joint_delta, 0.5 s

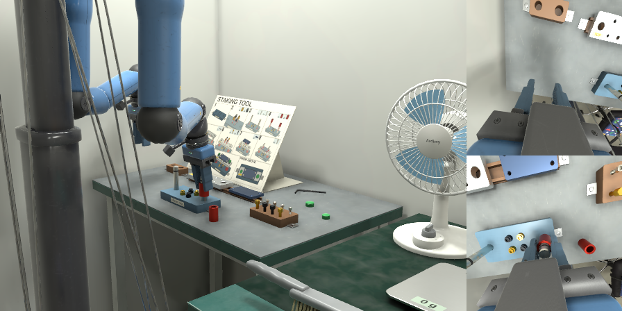R joints -42 -17 109 -7 -86 42, 304 -51 72, 17 -1 -99, -1 -100 0, 28. L joints 23 -14 120 0 -106 -23, 323 321 141, 0 0 -100, 1 -100 0, 40. Torso joints 808. Base. Camera -602 -1268 511, 62 75 -23, 77 -64 0

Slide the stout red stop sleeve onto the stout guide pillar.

R500502472500526503515 B500500500
